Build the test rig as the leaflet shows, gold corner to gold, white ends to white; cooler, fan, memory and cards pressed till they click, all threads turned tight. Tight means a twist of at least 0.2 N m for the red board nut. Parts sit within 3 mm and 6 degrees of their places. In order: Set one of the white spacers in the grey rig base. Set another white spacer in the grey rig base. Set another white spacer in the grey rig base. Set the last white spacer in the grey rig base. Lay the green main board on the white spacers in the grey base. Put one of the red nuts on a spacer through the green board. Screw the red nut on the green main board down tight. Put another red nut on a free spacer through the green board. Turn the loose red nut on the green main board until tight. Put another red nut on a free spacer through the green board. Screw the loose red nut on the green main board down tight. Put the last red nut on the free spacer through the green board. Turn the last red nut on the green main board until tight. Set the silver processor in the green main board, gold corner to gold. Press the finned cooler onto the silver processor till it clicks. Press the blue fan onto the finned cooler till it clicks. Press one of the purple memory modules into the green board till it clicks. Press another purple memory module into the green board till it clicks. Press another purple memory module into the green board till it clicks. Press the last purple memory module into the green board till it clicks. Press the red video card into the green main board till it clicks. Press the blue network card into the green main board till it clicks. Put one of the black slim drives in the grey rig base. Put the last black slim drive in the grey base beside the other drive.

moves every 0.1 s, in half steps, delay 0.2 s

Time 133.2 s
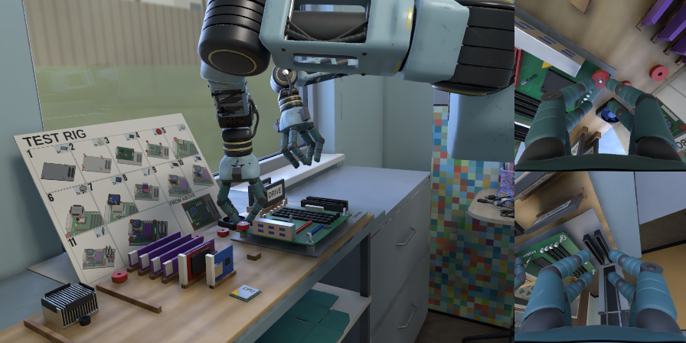C513 R528552510521593469583500556023t519480631i519519631m481519631r481481631e593488530 L489570462501600506400501502014t518515631i519485631m481480631r481520631e497484388

L447484492506576498500i500492500
L435504490507596497500
L428518489508604499500r500501500
L427524487508606499500r500499500
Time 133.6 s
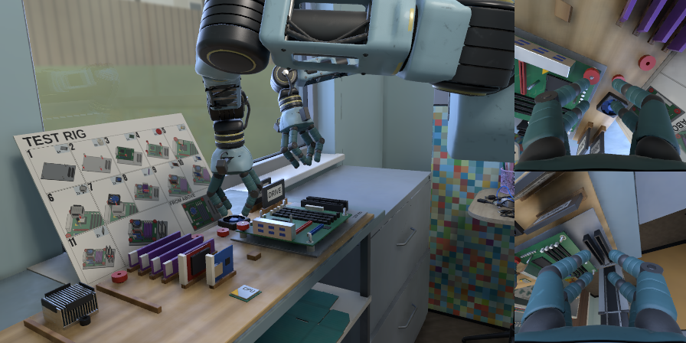C513 R528552510521593469583500556023t519480631i519519631m481519631r481481631e593488530 L482566461505600508407502537032t518525631i519476631m481475631r481525631e497486386

L434524488507596497500
L450518490506576498500
L469512493504552498500
L483506496503530501500
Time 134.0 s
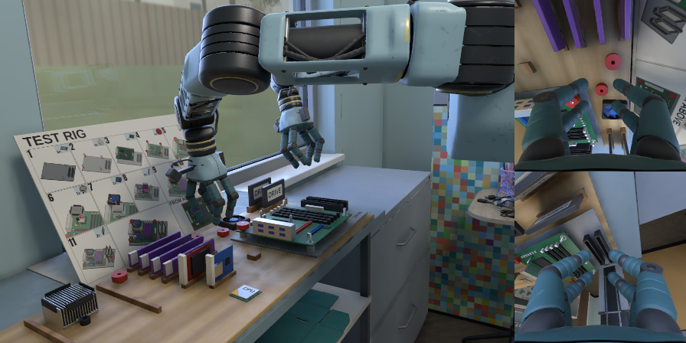C513 R528552510521593469583500556023t519480631i519519631m481519631r481481631e593488530 L472569459511599507436502577033t518525631i519476631m481475631r481525631e497494389

hold
hold
hold
hold
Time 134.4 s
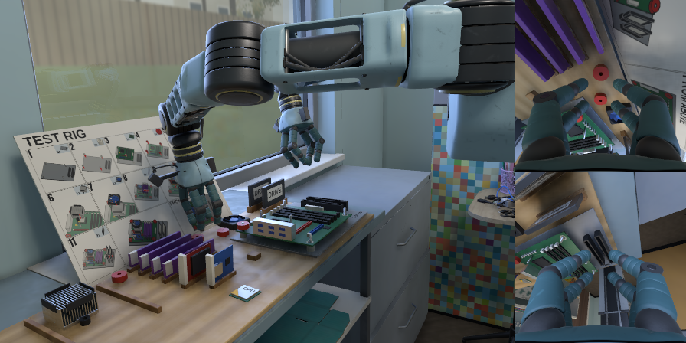C513 R528552510521593469583500556023t519480631i519519631m481519631r481481631e593488530 L469571459513599506451501587033t518525631i519476631m481475631r481524631e497495390

L504508498
L504516498500502500500
L504530498
L504536498501504502500
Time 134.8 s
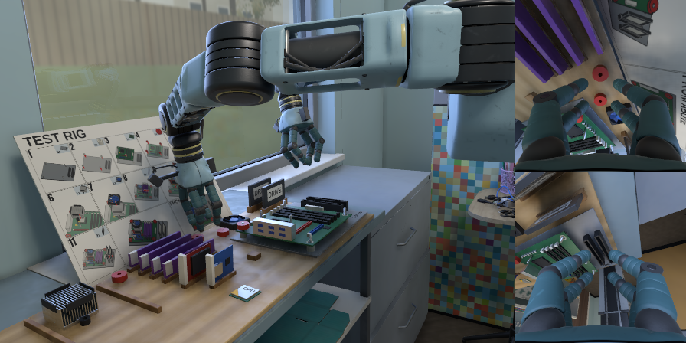C513 R528552510521593469583500556023t519480631i519519631m481519631r481481631e593488530 L469572459513599506451501587033t518525631i519476631m481475631r481524631e497496391

L504536498
L504526498
L504516498
hold
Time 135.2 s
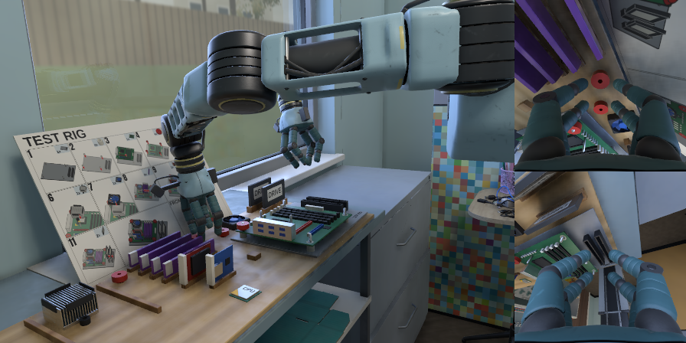C513 R528552510521593469583500556023t519480631i519519631m481519631r481481631e593488530 L469577459512599506452500588033t518525631i519476631m481475631r481524631e498499392

hold
Lt500495500i500505500m500504500r500496500
hold
Lm500504500r500496500
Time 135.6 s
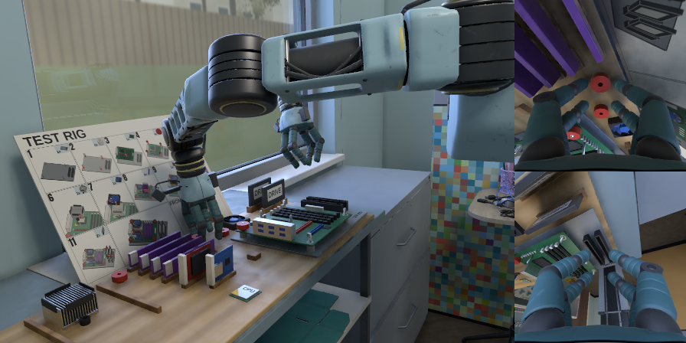C513 R528552510521593469583500556023t519480631i519519631m481519631r481481631e593488530 L469578459512599506453500588032t518524631i519476631m481475631r481524631e498499392

Lt500496500i500503500m500504500r500496500
Lt500498499i500503499
Lt500496499i500506498m500505499r500495499
Lt500497499
Lt500496499i500507498m500505498r500495498
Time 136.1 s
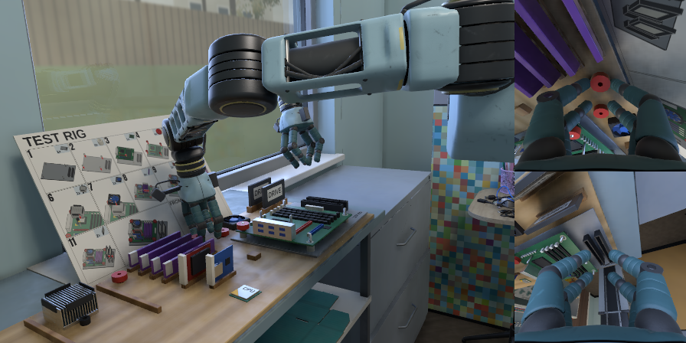C513 R528552510521593469583500556023t519480631i519519631m481519631r481481631e593488530 L469578459512599506453500588024t518520631i519480631m481481631r481518631e498499392

Lm500503499r500497499
Li500505499m500501500r500499500
hold
Li500505499
hold
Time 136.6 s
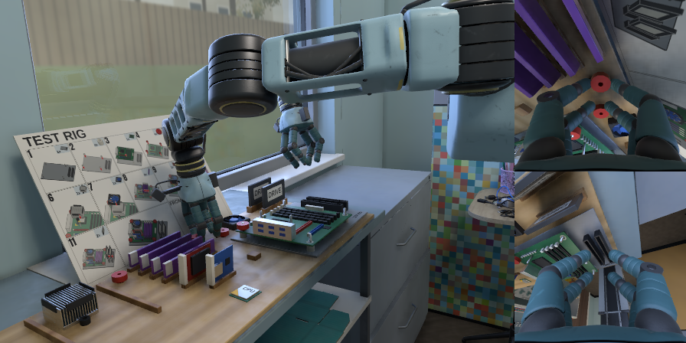C513 R528552510521593469583500556023t519480631i519519631m481519631r481481631e593488530 L469578459512599506453500588023t518520631i519481631m481485629r481514629e498499392

L501490497
L501474497
L507446495500502500500
L514416492500506500500
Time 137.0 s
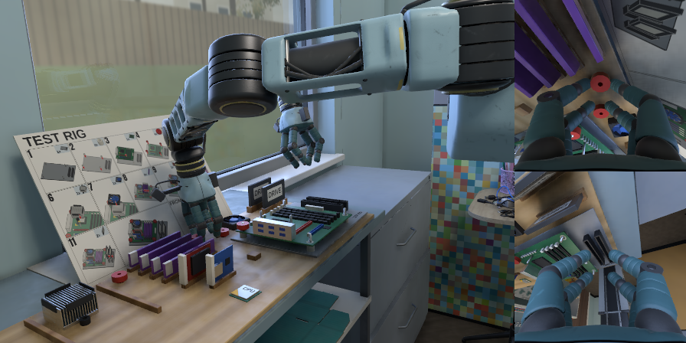C513 R528552510521593469583500556023t519480631i519519631m481519631r481481631e593488530 L469578459512599506453500588023t518519631i519481631m481484630r481515630e498498391

L540410481500520500500
L574428465500540500500i500507498m500501499r500499499e491450443
L606456452499558498500t500495499i500508498m500502499r500498499e494458433
L621480443499568498500i500510498m500504499r500497499e497468434
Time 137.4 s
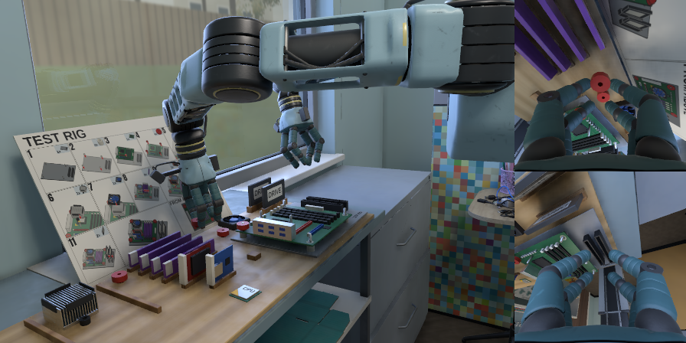C513 R528552510521593469583500556023t519480631i519519631m481519631r481481631e593488530 L472566457512599506458500591023t518519631i519481631m481484630r481515630e496491385

L629492440499570498500t500494499i500510497m500504499r500496499
L633498438499572498500t500493498i500511496m500504499r500496499
L633500438499572498500i500511496m500503499r500496499
L633500438499574498500
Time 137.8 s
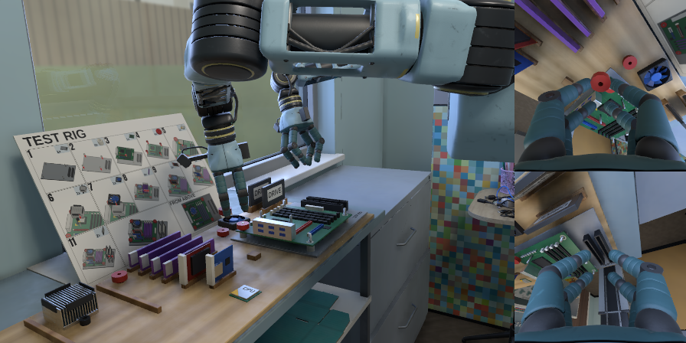C513 R528552510521593469583500556023t519480631i519519631m481519631r481481631e593488530 L491562449513599501494499600022t518519631i519482631m481488629r481512629e496486374

L631500439498572496500i500510497m500501500r500500499
L629502440498572496500t500494498i500509497m500499500r500502500
L612506447499562498500t500495499i500507498m500497501r500503501e502492495
L587512459499548498500r500503501e501496502
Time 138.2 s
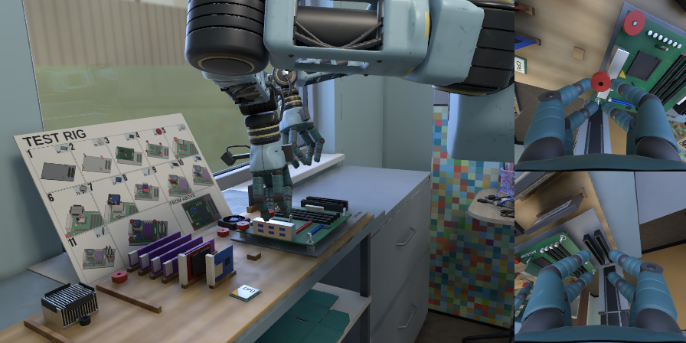C513 R528552510521593469583500556023t519480631i519519631m481519631r481481631e593488530 L513562439512599496534500594021t518519631i519482631m481490628r481509628e496485368

L558512474497530499500t500494498i500510497m500500499r500499500
L531508487497516499500t500493497i500511496m500502499
L515504494t500495498i500507497m500499500r500501500
Lt500498499i500505498m500496501r500504501
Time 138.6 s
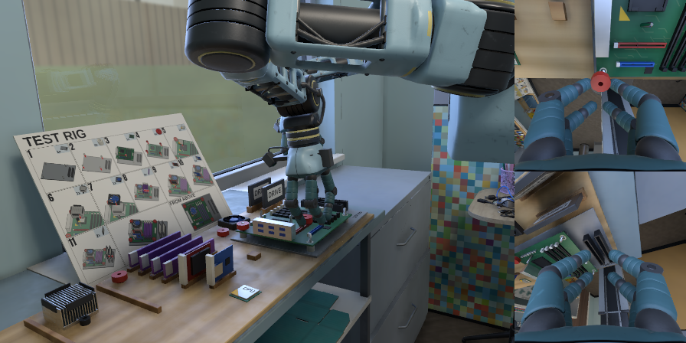C513 R528552510521593469583500556023t519480631i519519631m481519631r481481631e593489530 L526563432511599492557500582021t518519631i519481631m481488628r481511628e496485368

Lm500495502
hold
Li500505499m500498501
L500502500
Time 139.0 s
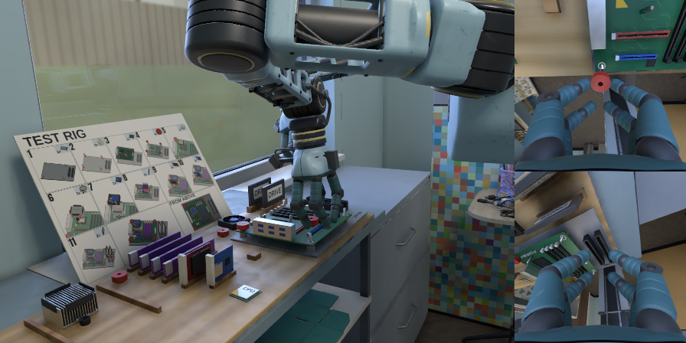C513 R528552510521593469583500556023t519480631i519519631m481519631r481481631e593489530 L527564432511599492558500581022t518520631i519481631m481485629r481514629e496485369

L498506501
L499510503
L500512504502502499500
L500512504
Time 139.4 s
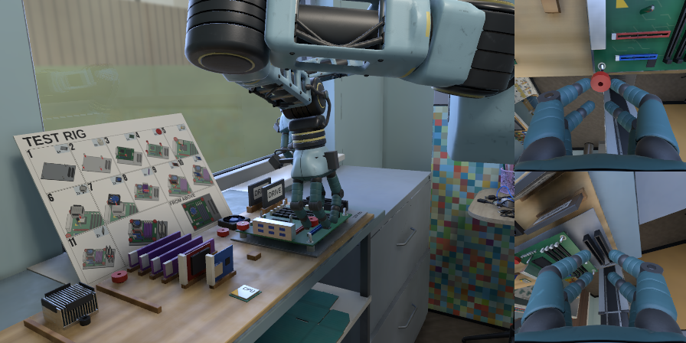C513 R528552510521593469583500556023t519480631i519519631m481519631r481481631e593489530 L527565432511599492558500581022t518520631i519481631m481485630r481514629e496485369

L499512503
L500512500
L500514500
L502514499
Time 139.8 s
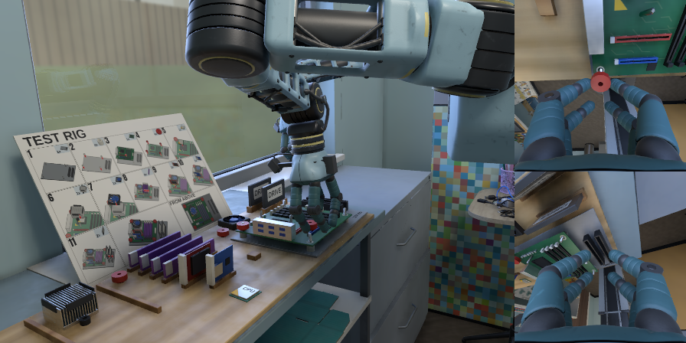C513 R528552510521593469583500556023t519480631i519519631m481519631r481481631e593489530 L526567433512599492559500581022t518520631i519481631m481485630r481514629e496486370

L502514499
L502514499
L502514499
L502512499
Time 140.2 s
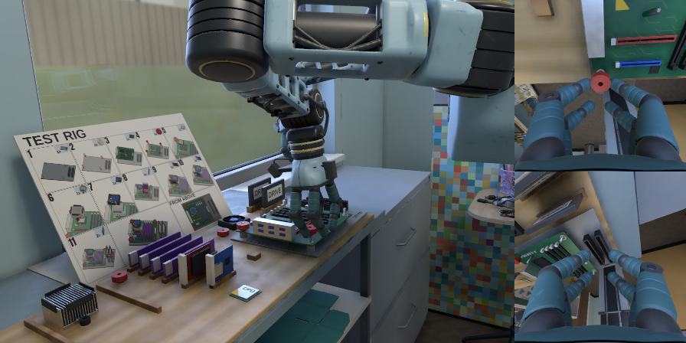C513 R528552510521593469583500556023t519480631i519519631m481519631r481481631e593489530 L526569433511599492559500581022t518520631i519481631m481485630r481514629e496488370

L502512499
hold
hold
hold
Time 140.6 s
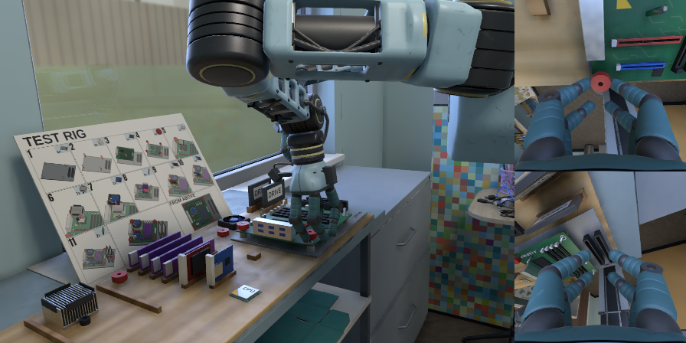C513 R528552510521593469583500556023t519480631i519519631m481519631r481481631e593489530 L526571433511599492559499581022t518520631i519481631m481485630r481514629e495489371

hold
Lt500498500i500503499
Lt500501500i500499500
Lt500502500i500498500m500498500r500502500
Lt500503500i500497500m500497500r500503500
hold
Lt500501500i500498500m500496500r500504500
Lm500496501r500505501
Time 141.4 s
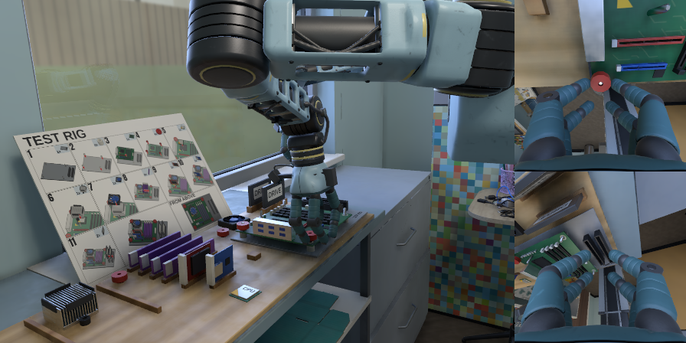C513 R528552510521593469583500556023t519480631i519519631m481519631r481481631e593489530 L526572433511599492559499581028t518522631i519479631m481482630r481517629e495489371

Li500499500m500496501
Lr500504501
Lm500498501
Lr500502501
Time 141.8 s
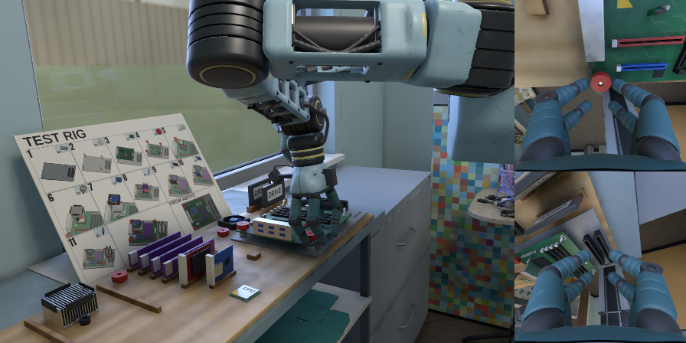C513 R528552510521593469583500556023t519480631i519519631m481519631r481481631e593489530 L526572433511599492559499581029t518523631i519477631m481478631r481522630e495489371

Lt500501500
L502496499
L502486499
L502472499500496500500t500495500i500505500m500505500r500495500
L499462503500474500500t500490500
L498460505501448502500t500493500i500505500m500505500r500495500
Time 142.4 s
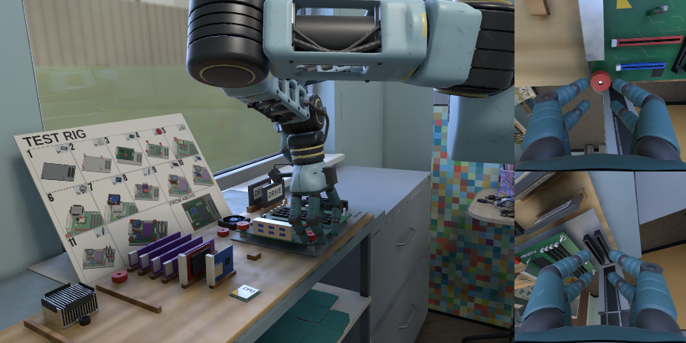C513 R528552510521593469583500556023t519480631i519519631m481519631r481481631e593489530 L526569433512599492558500582026t518521631i519479631m481479631r481521631e496488370

L497472508501424502500t500496500i500505500m500505500r500495500
L498484510499412503500t500498500i500505500m500505500r500495500e501490487
L498492512499406503500i500504499m500504499r500496499e501492491
L496496512500404504500t500488495i500518492m500518492r500482492e501492491
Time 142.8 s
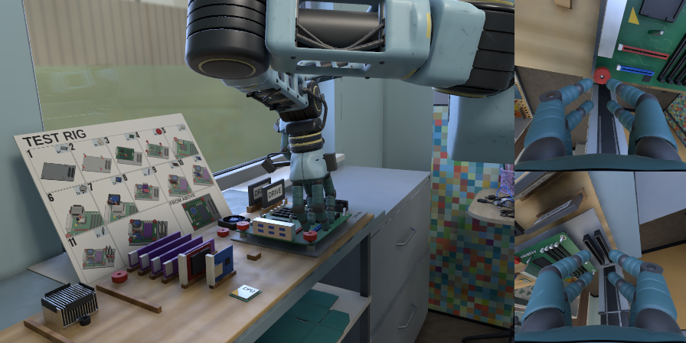C513 R528552510521593469583500556023t519480631i519519631m481519631r481481631e593488530 L526565435513599498520500598014t518515631i519485631m481485631r481516631e496486367

L496498510500402504500t500495498i500508497m500509497r500492497e501496493
L496498510500402504500t500487494i500521490m500521490r500480490e500496496
L498498510499400503500t500506503i500493504m500493504r500507504
L498498512499402503500
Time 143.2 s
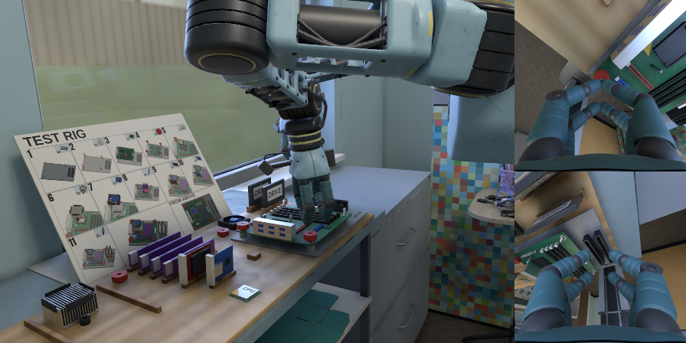C513 R528552510521593469583500556023t519480631i519519631m481519631r481481631e593488530 L525564436510599503471500596000t518508628i519495627m481494628r481507627e496485366

L498498512497402503500i500491504m500492503
L498498512497402503500
L498500512496404502500e500496520
L498504512496410502500e498496516
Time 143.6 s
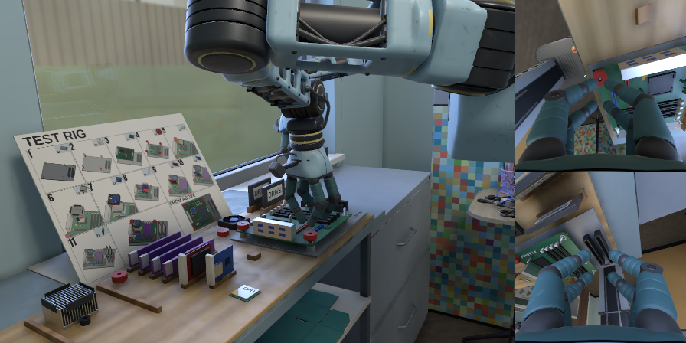C513 R528552510521593469583500556023t519480631i519519631m481519631r481481631e593488530 L524564439506600507425500566010t518513631i519488631m481487631r481513631e496485367

L499514507498432501500e499502518
L500522504498454501500
L501520502
L502512499500490500500
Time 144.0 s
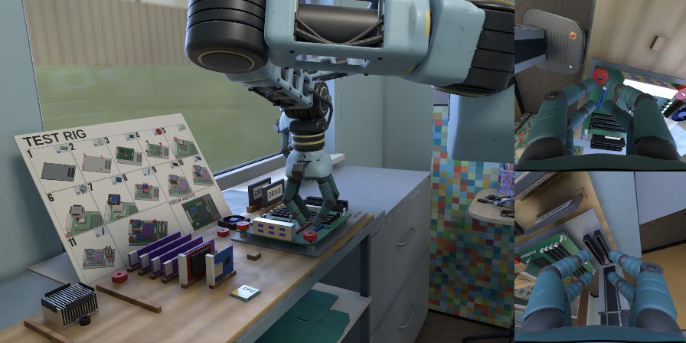C513 R528552510521593469583500556023t519480631i519519631m481519631r481481631e593488530 L523566440502600507404500529011t518514631i519487631m481486631r481513631e496485370

hold
L502500499
hold
hold
L500508500
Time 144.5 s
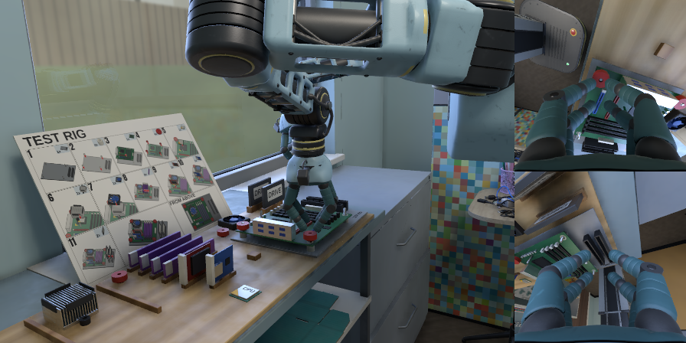C513 R528552510521593469583500556023t519480631i519519631m481519631r481481631e593488530 L523568440502600507403500524011t518514631i519487631m481486631r481513631e496486371

L503516501501508502500
L508516499501550502500
L515510494501596502500
L517510489500630500500e499500503
L516508482499646498500e500498500
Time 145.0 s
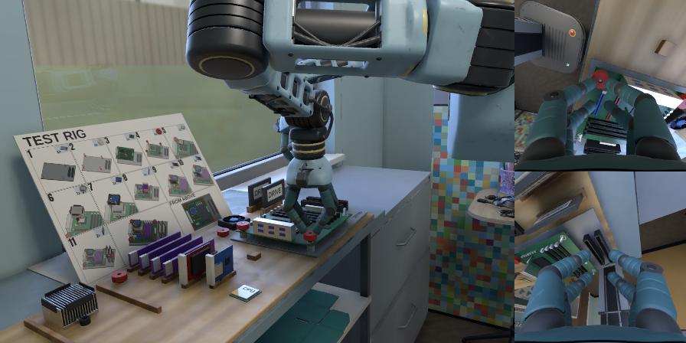C513 R529552510521593469583500556023t519480631i519519631m481519631r481481631e593488530 L524569440502600506407499538011t518513631i519487631m481486631r481513631e496486371

L513508479501652497500e501496497
L508508477501654497500e500498496
L503508477501656497500
L499508477501656497500
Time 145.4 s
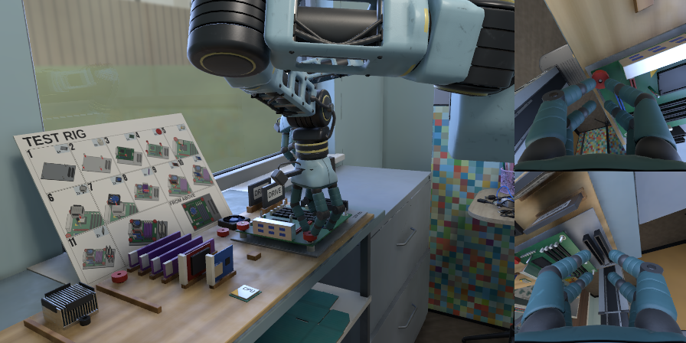C513 R529552510521593469583500556023t519480631i519519631m481519631r481481631e593489530 L527569437506600502474500597011t518513631i519486631m481486631r481513631e496485371

L493508477502656499500e501498502
L489508479500654500500
L484508483500654500500t501502501
L481508486499654498500i500500501
